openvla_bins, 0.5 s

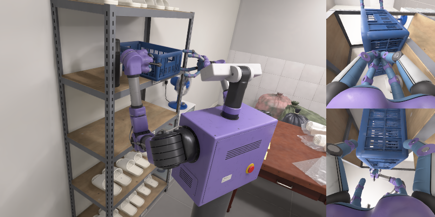R 157 -321 1543, -97 -4 -24, 3 95 -30, 166, tips 0 -93 179, 93 0 179, 0 93 179, -93 0 179. L -96 -271 1292, 20 -16 97, 57 82 2, 4, tips 0 12 180, 12 0 181, 0 -11 181, -12 0 181. Camera 1764, 10 -90 -42

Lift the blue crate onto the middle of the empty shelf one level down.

107 124 133 128 128 128 212 128 130 128 126 128 128 128 126 128 130 128 128 122 123 144 126 128 127 0 128 125 126 124 128 126 128 131 126 132 128 126
